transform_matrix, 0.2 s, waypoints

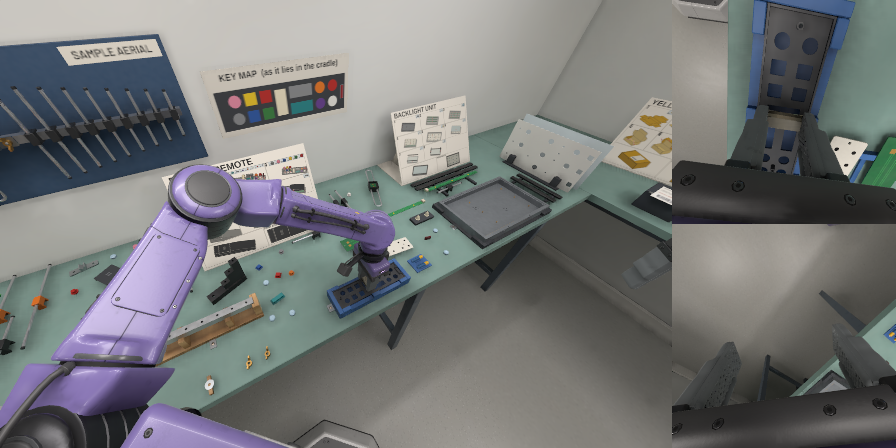R 461 -450 1164, 0 0 -100, 0 100 0, 94. L 511 27 907, 0 0 -100, 75 66 0, 33. Base. Head 14 46. Camera 128 20 1515, 68 17 -72, 25 -97 0
right matrix: -1.000 -0.004 -0.003 0.461 -0.004 1.000 0.004 -0.450 0.003 0.004 -1.000 1.164; gripper: 0.094
left matrix: -0.664 0.748 0.001 0.511 0.748 0.664 0.000 0.027 0.000 0.001 -1.000 0.907; gripper: 0.033
base: 0.000 0.000 0.000
head: 0.248 0.798

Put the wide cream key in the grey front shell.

right matrix: -1.000 -0.004 -0.004 0.461 -0.004 1.000 0.003 -0.450 0.004 0.003 -1.000 1.164
left matrix: -0.671 0.741 0.001 0.512 0.741 0.671 0.001 0.026 0.000 0.001 -1.000 0.894; gripper: 0.028
base: 0.000 0.000 0.001
head: 0.234 0.799
